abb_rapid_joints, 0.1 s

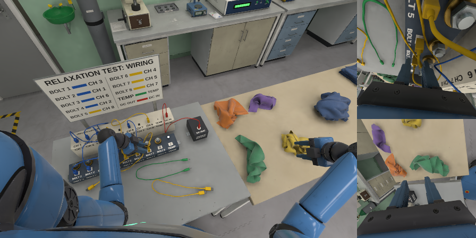R joints 31 14 112 26 -106 -131, 527 -376 1125, 47 21 -86, -80 -31 -51, 40. L joints 32 1 92 34 -91 -87, 456 302 935, 31 -47 -83, 83 56 0, 28. Torso joints 838. Base. Head 15 54. Camera 102 18 1755, 57 15 -81, 25 -97 0
T_ROB_R: MoveAbsJ [31.2,13.9,112.5,26.2,-106.0,-131.2], vmax, fine, tool0;
T_ROB_R: g_MoveTo 39.9;
T_ROB_L: MoveAbsJ [32.0,0.7,92.5,34.2,-91.4,-86.5], vmax, fine, tool0;
T_ROB_L: g_MoveTo 27.9;
Set_torso [837.8];
Set_base [0.0,0.0,0.0];
Set_head [14.6,53.6];

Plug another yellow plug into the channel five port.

T_ROB_R: MoveAbsJ [31.4,13.8,112.6,26.3,-106.1,-131.3], vmax, fine, tool0;
T_ROB_L: MoveAbsJ [33.7,-2.2,105.4,32.1,-100.8,-82.3], vmax, fine, tool0;
T_ROB_L: g_MoveTo 35.9;
Set_base [0.1,0.1,0.0];
